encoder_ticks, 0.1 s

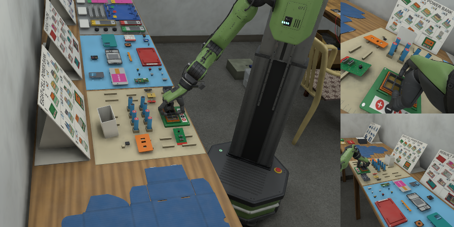R joints -1 26 103 -74 63, 481 -355 19, 14 12 -98, 61 -79 -1, 26, tips 16 19 107, 16 74 108, 7 45 63, -11 43 55. Torso joints 747. Base. Camera 1647 34 922, -77 -26 -59, -39 92 10
2039,2345,3218,1210,2763,26,16,19,107,16,74,108,7,45,63,-11,43,55,747,0,0,2048

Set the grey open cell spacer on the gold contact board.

2039,2344,3217,1211,2763,30,15,16,108,16,77,108,7,45,63,-11,44,55,747,0,0,2048
